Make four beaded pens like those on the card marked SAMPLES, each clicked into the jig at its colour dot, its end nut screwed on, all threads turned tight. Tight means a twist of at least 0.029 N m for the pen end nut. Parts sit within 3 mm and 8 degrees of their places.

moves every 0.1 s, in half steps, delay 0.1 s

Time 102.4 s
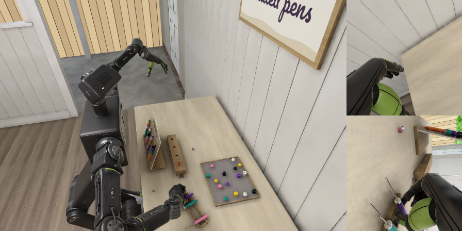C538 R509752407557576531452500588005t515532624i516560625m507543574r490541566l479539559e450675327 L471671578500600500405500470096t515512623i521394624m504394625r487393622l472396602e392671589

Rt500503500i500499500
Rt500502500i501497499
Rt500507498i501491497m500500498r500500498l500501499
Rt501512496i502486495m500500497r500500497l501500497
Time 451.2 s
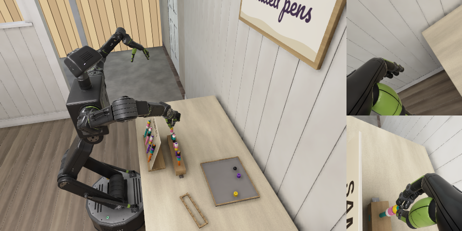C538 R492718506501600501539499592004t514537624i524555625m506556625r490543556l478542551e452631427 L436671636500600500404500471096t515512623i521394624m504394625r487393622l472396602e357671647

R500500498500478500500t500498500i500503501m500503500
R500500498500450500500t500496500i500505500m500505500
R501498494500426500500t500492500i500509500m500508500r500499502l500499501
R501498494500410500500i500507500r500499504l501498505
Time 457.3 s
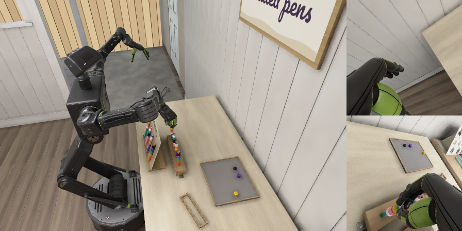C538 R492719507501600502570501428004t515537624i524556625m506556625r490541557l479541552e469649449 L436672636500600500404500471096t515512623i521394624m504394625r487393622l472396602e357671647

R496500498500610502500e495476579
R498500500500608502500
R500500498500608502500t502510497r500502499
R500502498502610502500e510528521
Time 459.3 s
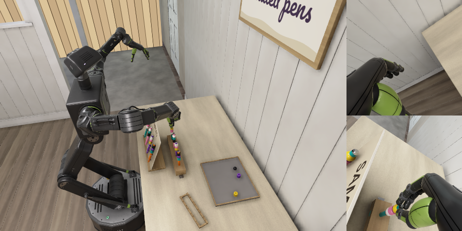C538 R493718506501600501512499599004t515538624i524556625m506556625r490543556l478542551e457642424 L436671635500600500404500471096t515512623i521394624m504394625r487393622l472396602e357671647

R498500498500544500500e480452522
R498500498500530500500e489478511
R498500498500514500500
hold
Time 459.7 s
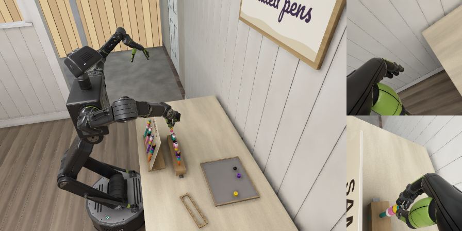C538 R492718506501600501539499592004t515538624i524556625m506556625r490543556l478542551e452632427 L436672636500600500404500471096t515512623i521394624m504394625r487393622l472396602e357671647

hold
R500498498500498500500t501508498i499495499
R498498498500494500500t501504499i500498500m500499500
R498498498500472500500t500499500i500501500m500501500
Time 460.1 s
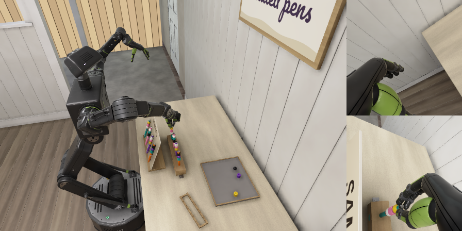C538 R492718506501600500538499592004t515537624i524556626m506556625r490543556l478542551e452631428 L436671636500600500404500471096t515512623i521394624m504394625r487393622l472396602e357671647

R500498498500444500500t500497500i500503500m500503500
R503498494500422500500t500496500i500504500m500505500
R501498494500408500500t500492499i500508499m500509500r500499502l500499501
R500498498500400500500m500506500r500498506l500498505
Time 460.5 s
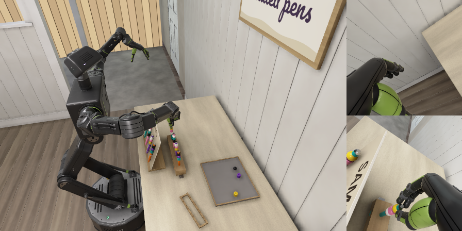C538 R493718506501600500494500600011t515534625i524560626m506560625r490543556l478542551e457647421 L436671635500600500404500471096t515512623i521394624m504394625r487393622l472396602e357671647

R498498502500396500500t500496500i500504500r500499504l500499504
R498498502500396500500r500497504l500499503
R498500500500396500500r500498504l501498503
R498500498498394500500l501498503
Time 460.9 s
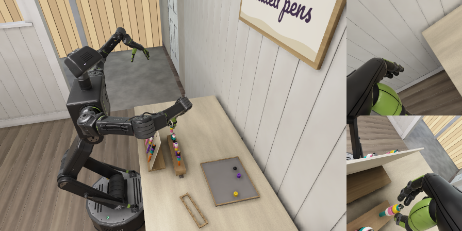C538 R493718506501600501427500568022t515529624i524565626m506565625r490540561l478540555e466658432 L436672636500600500404500471096t515512623i521394624m504394625r487393622l472396602e357671647

R498498498498394500500e527504600
R498498500498396498500r500500502
R498498500498396498500l500501501
R498500498496396498500r500501501e502486574
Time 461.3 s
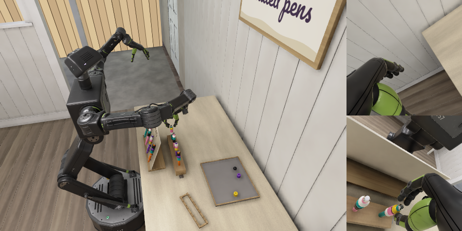C538 R493718507501600502400501496021t515529624i524565626m506565625r490539565l479538558e472660451 L436672636500600500404500471096t515512623i521394624m504394625r487393622l472396602e357671647

R500498498498396496500r500501501l500501501e498470567
R500498498498396496500
R498498496498396498500
R498498496498396498500e492472519
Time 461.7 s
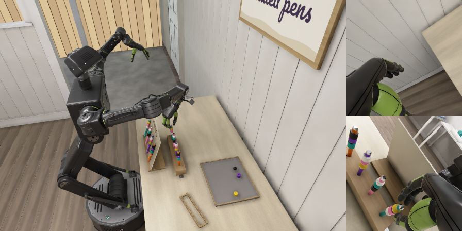C538 R492719507501600501438501421021t515529624i524565626m506565625r490540566l479539559e472655465 L436672636500600500404500471096t515512623i521394624m504394625r487393622l472396602e357671647

R498496498498398498500e485452514
R498498498498396500500
R498498498500398500500e486460483
R498498496500398500500
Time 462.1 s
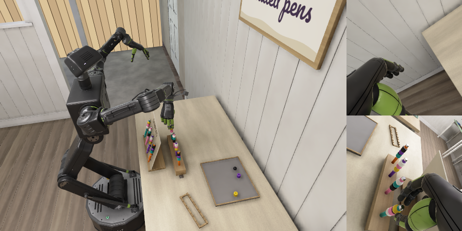C538 R492719507501600500502500400021t515529624i524565626m506565625r490540566l479539559e470648465 L436671636500600500404500471096t515512623i521394624m504394625r487393622l472396602e357671647

R498496496500398500500
R498498496500398500500
R498498496500398500500e490496429
R498498496500396500500
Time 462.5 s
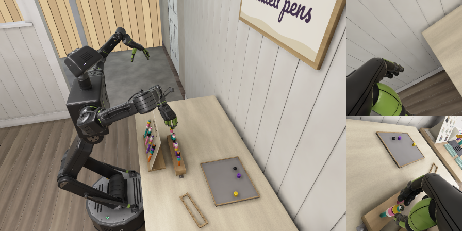C538 R492719507501600501571500430021t515529624i524565626m506565625r490540566l479539559e467642456 L436671635500600500404500471096t515512623i521394624m504394625r487393622l472396602e357671647

R498498496500398498500
R498498496500398498500
R498498496500398500500
R500498496500400500500e465520405
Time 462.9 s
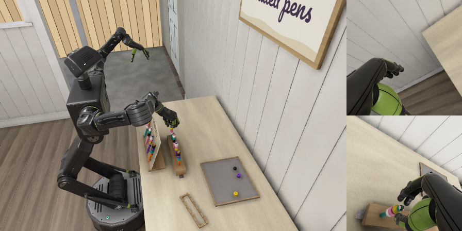C538 R492718507501600500600499499021t515529624i524565626m506565625r490540566l479539559e463644436 L436671635500600500404500471096t515512623i521394624m504394625r487393622l472396602e357671647

R500498496500402500500
R500498496502412500500
R502498496502426502500
R502498496502454502500
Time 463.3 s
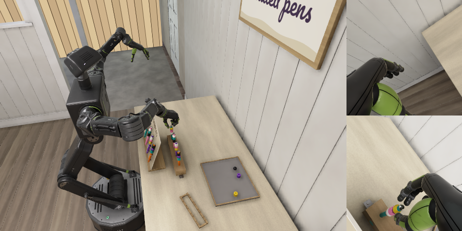C538 R492718506502600500577499564021t515529624i524565626m506565625r490540566l479539559e457648420 L436671635500600500404500471096t515512623i521394624m504394625r487393622l472396602e357671647

R502498498502482500500
hold
hold
Rt500504500i500495500m500498501
Rt500505500i500493500m500496501
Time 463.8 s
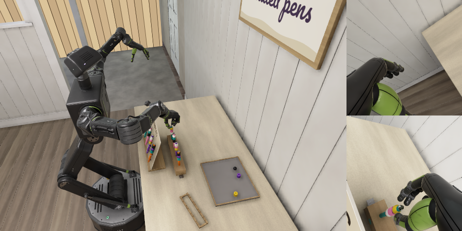C538 R492718506501600501567498574021t515529624i524565626m506565625r490540566l479539559e455650417 L436671636500600500404500471096t515512623i521394624m504394625r487393622l472396602e357671647

Rt500505500
Rt500505500i499493500m500494500
Rt500504500i500493500m500494500
Rt500505500i500493500m500494500
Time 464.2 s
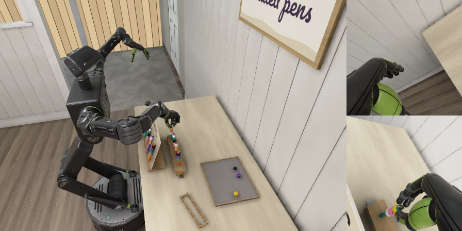C538 R492718506501600501568498574010t515534624i524558626m506560626r490540566l479539559e455650417 L436671635500600500404500471096t515512623i521394624m504394625r487393622l472396602e357671647

Rt500500499i500498499m500494500
Rt500503499i499496498m500498499
Rt501509497i498493497m500496497r500500499l500500499
Rt502517495i499494497m500495496r500500497l501500497
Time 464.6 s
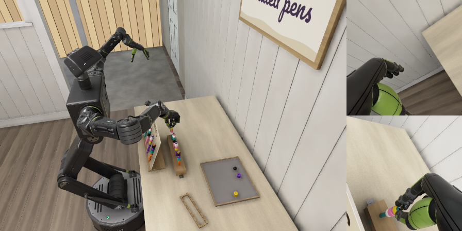C538 R492718506501600501568498574005t515534625i524552626m506555626r490540566l479539559e455650417 L436671636500600500404500471096t515512623i521394624m504394625r487393622l472396602e357671647

R498498498500502500500i499497498
R498500498500522500500t502513496i499499499m499496498r500500497
R498500498500550500500r500500497l501500498
R498502498500576500500t503512496l500500498e524498537 L498498498
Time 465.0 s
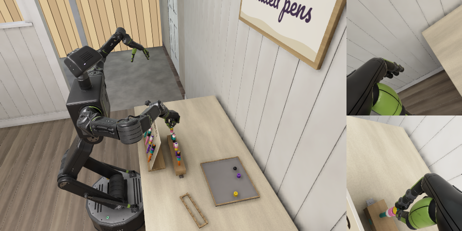C538 R492718506501600501572499569002t514536624i524550625m507556625r490540563l479539556e456649417 L436671635500600500404500471096t515512623i521394624m504394625r487393622l472396602e357671647

R498502500500592500500t504513496i500498499m500493497r500500497l500500498
R498500500500600500500t504515495r500500497l500500498
R500500500500604500500i499498498m500492496l500501498
R500500500500604500500r500501497l500501498
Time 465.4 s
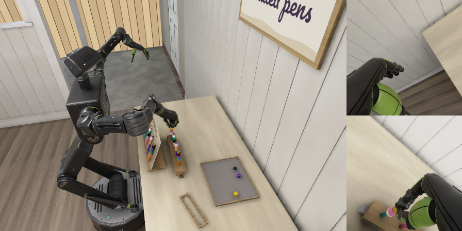C538 R492719506501600501599499512001t514537624i524549625m506556625r491540560l479539554e462648429 L436671636500600500404500471096t515512623i521394624m504394625r487393622l472396602e357671647

R498500500500604500500e528488602
R498500498500602500500l500501499e519488596
R498500498500602502500t502515495i500500499m500491496r499501499l500501499
R498500498500602502500e509502578
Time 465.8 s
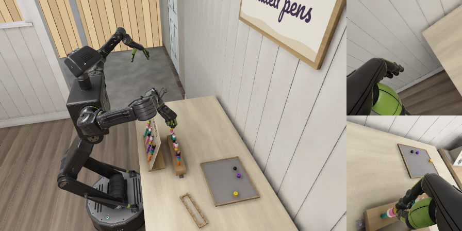C538 R492719507502600501580499439000t515537624i523548625m506557625r491541557l479540552e468645450 L436672636500600500404500471096t515512623i521394624m504394625r487393622l472396602e357671647

R498500498500602502500t500514495i501503500r499501499l500501499e498486575
R500498498500602500500
R500498498500602500500t498511496i500500499r500502499
R500500498502602500500e509526525
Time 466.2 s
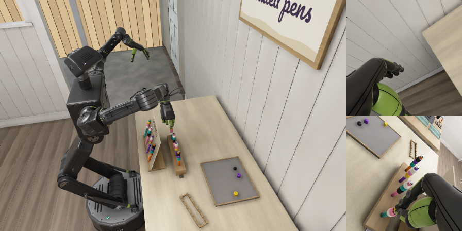C538 R492719507502600501515500401000t517539624i522546624m507558626r490542556l478542551e468645464 L436672636500600500404500471096t515512623i521394624m504394625r487393622l472396602e357671647

R500500496502600500500
R498500496502602500500t501515495i500498499m499489495
R498498498502602500500
R500498498502602500500
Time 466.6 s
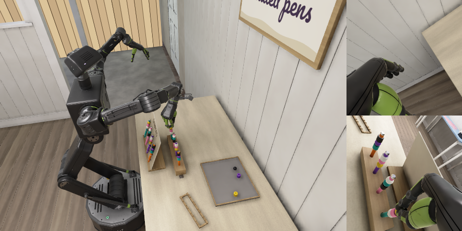C538 R493719507502600501442502418000t515538624i522545624m507557626r490543556l478542551e470651467 L436671635500600500404500471096t515512623i521394624m504394625r487393622l472396602e357671647

R500498498502600500500m498489496e504512467
R498498500502602500500
R498498500502602500500i499497499
R498498500504602500500t502514495
